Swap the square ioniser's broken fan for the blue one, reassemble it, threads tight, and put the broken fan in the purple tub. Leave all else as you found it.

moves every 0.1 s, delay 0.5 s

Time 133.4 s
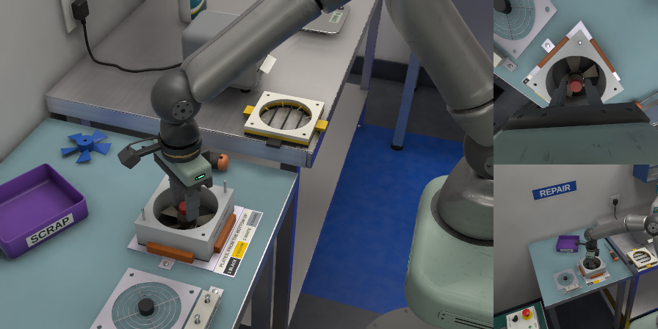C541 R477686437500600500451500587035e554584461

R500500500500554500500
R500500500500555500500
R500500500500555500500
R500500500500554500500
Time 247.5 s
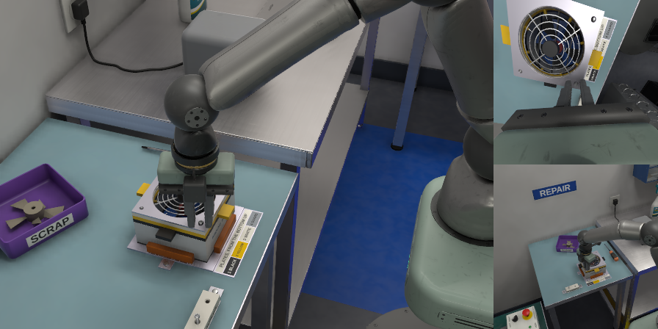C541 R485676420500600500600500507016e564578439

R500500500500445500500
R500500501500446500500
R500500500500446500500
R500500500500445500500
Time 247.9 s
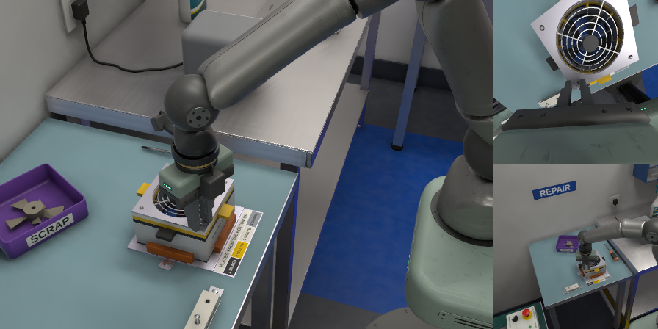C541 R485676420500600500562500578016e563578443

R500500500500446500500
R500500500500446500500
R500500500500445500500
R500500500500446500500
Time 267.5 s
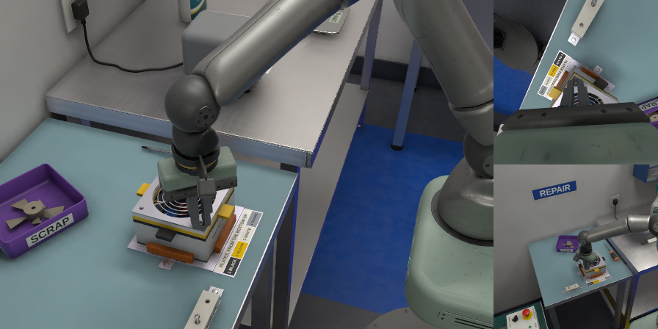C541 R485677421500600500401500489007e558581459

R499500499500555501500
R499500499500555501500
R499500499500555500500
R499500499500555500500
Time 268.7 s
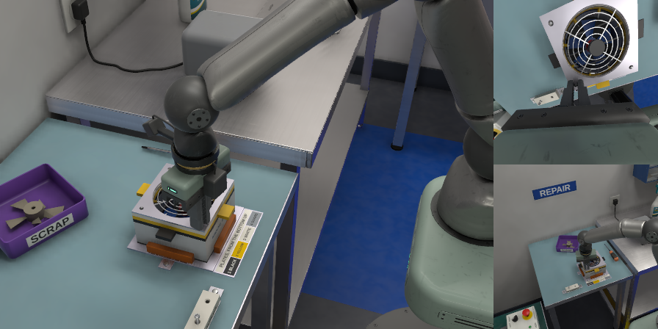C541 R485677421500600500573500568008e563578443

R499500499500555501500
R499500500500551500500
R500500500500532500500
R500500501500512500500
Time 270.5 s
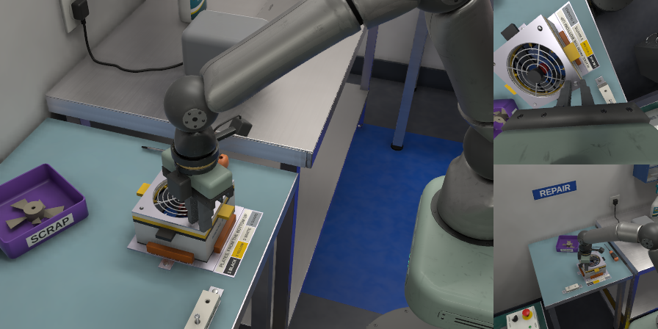C541 R485676420500600500570500429016e565578435

R500514481500488500500
R500507492500468500500
R500501500500454500500
R500499501500449500500
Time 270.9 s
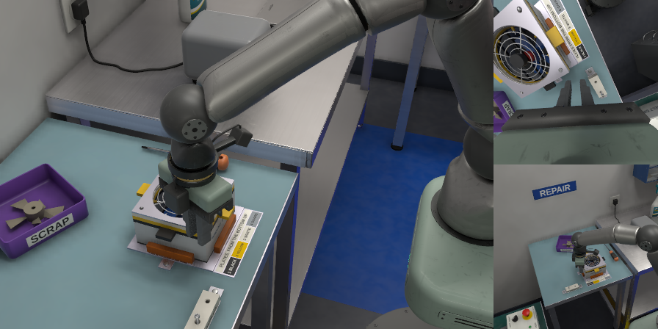C541 R485675408500600500570500429016e565578432

R500500500500449500500
R500500500499448500500
R500500500499449500500
R500500500500449500500
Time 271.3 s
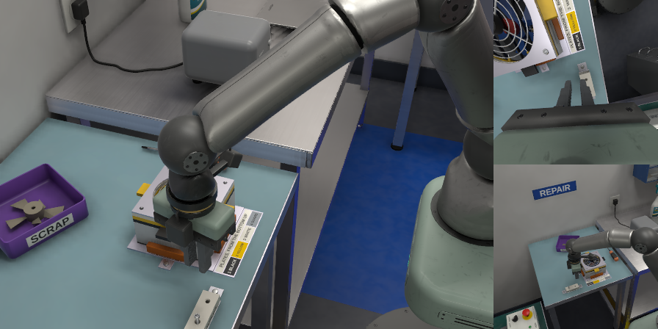C541 R485679401500600500593500464016e561581429

R500500500500449500500
R500500500500449500500e494502514
R500500500500449500500
R500500500500448500500
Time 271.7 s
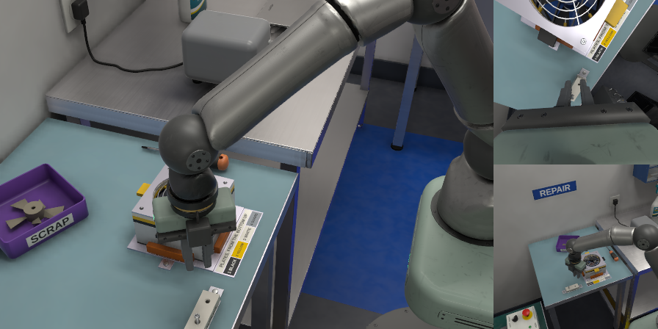C541 R485679401500600500591500540016e560581434

R500500500500448500500
R500500501500449500500
R500500500500449500500
R500500500500449500500
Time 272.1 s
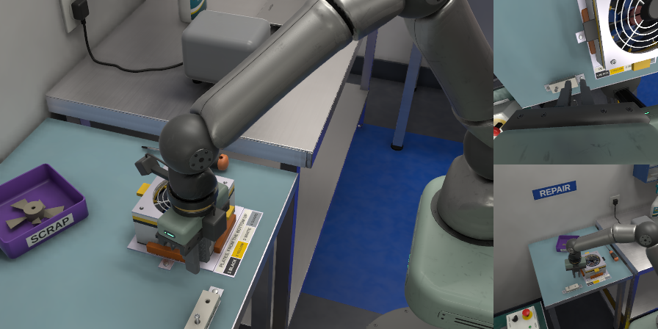C541 R485679401500600500545500589016e558581438

R500500500501449500500
R500501500501449500500
R500501500500449500500
R500500500500449500500
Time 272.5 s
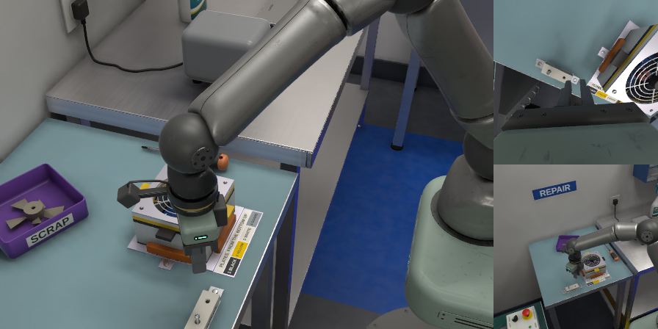C541 R485679401500600500468500595016e556582443

R500500500500460500500
R500500500500481500500
hold
R500500499500500500500
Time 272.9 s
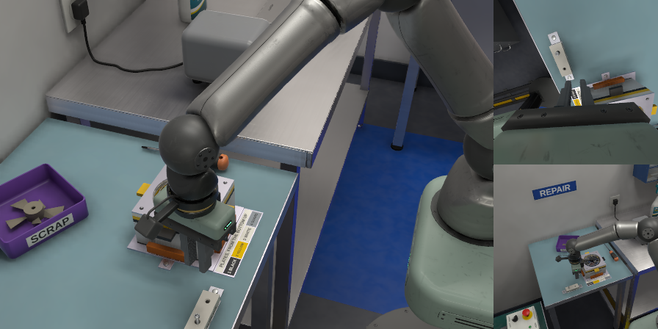C541 R485679401500600500407500536016e553585450

hold
R500500500
hold
hold
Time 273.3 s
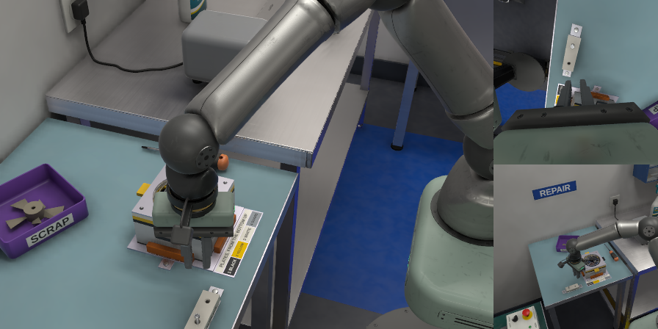C541 R485679401500600500400500500016e551586452

hold
R500502490e495504498
R500505480
R500508473
R500508471
R500507473
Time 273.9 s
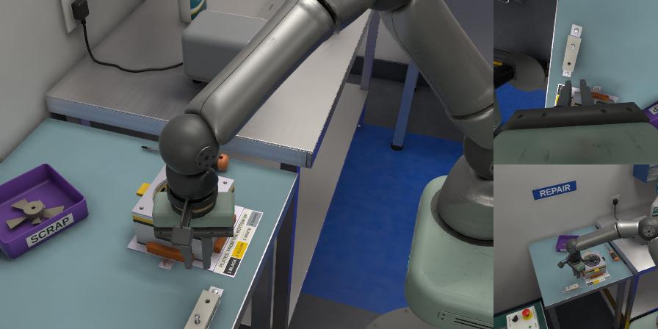C541 R485679401500600500400500500016e551586452

R500506479
R500503488
hold
hold
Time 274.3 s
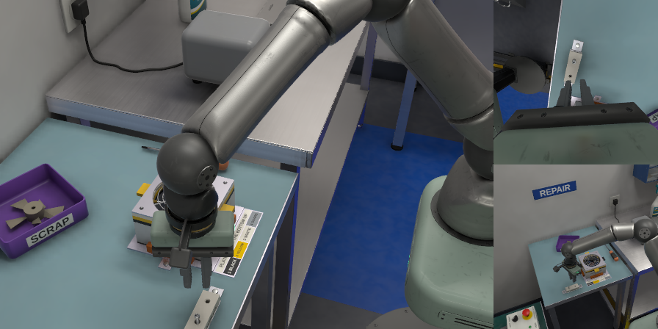C541 R485682390500600500400500500016e547589447

hold
hold
hold
hold
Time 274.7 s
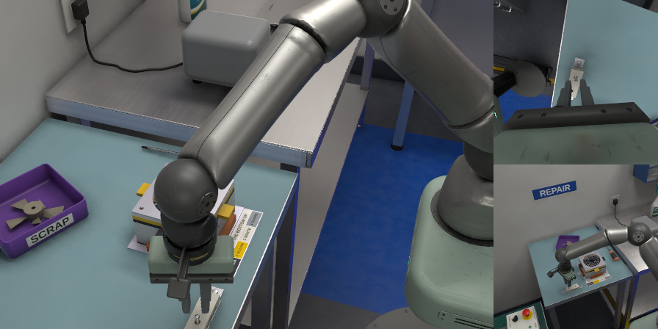C541 R485683384500600500400500500016e545591443

R500507500
R500514500
R500514500
R500510500
R500506500
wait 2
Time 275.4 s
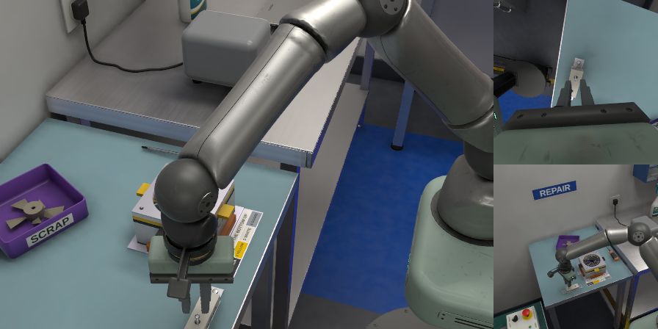C541 R485684385500600500400500500016e545592443

R500499500500500500484
hold
R500500500
hold
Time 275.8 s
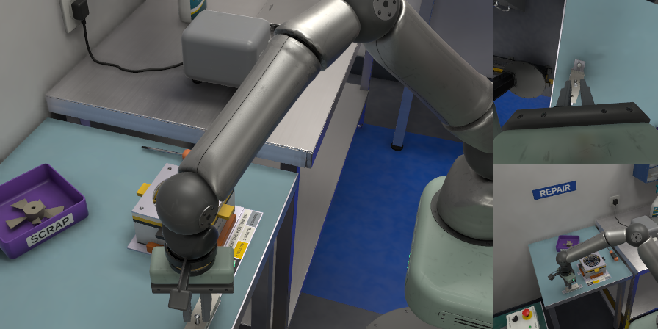C541 R485689385500600500400500500016e543593443

hold
hold
R500489500
R500478500
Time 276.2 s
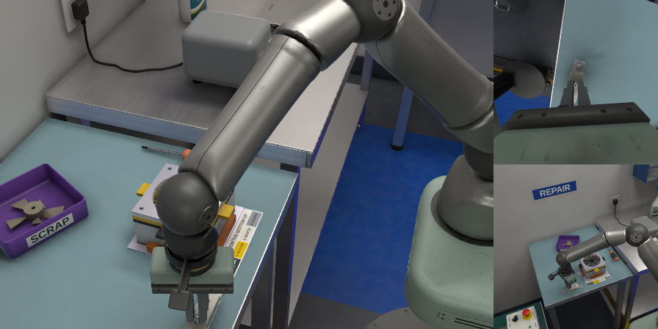C541 R485689385500600500400500500007e543593443

R500472500
R500469501
R499461504
R498458508500499500500
R495467520500493500500
R493480533500487499500
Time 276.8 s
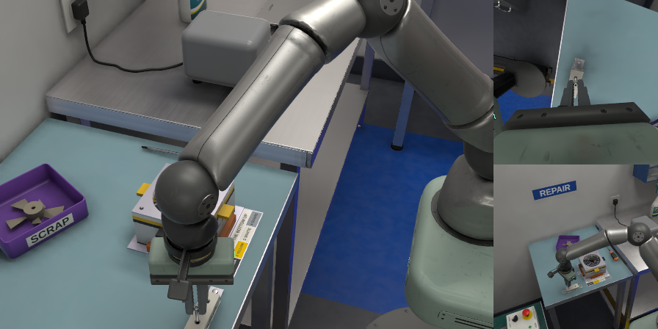C541 R485681385500600500400500500007e546591443

R490492543500484499500
R489498548500483500500
R489500550500483500500e504499529
R489500551500483500500e504501529
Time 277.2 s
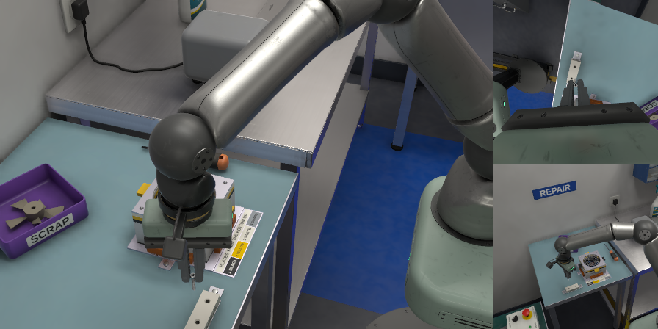C541 R484665389499600500400499496007e551586446

R489501550500483500500e504502527
R489500550500483500500
R489500550501483500500
R489500550500483500500
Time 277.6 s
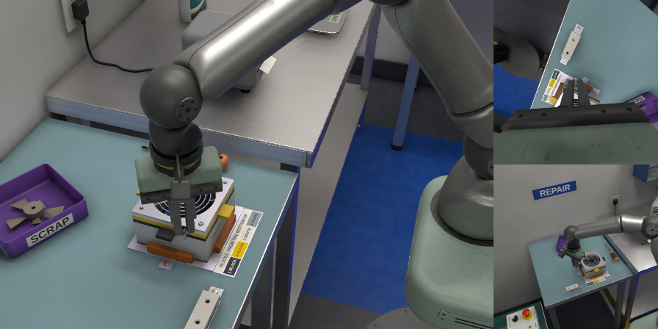C541 R480663407500600500403500474007e553585455

R489500549500483500500
R489502548500484500500
R492506536500485500500
R495511524501488500500
